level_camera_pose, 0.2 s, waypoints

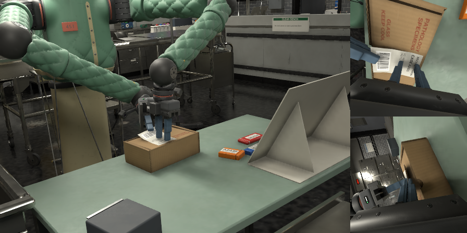R -112 411 1249, 19 34 -92, -8 94 33, 0. L -65 413 1180, -7 99 -7, 68 -1 -74, 30. Base. Camera 504, -2 28 96, 100 6 0
R472603562519534408492594533000 L484603545493599493568499426030 B500500500

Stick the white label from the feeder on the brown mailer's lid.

R472603562520534408493594533000 L484605545493599493567500426030
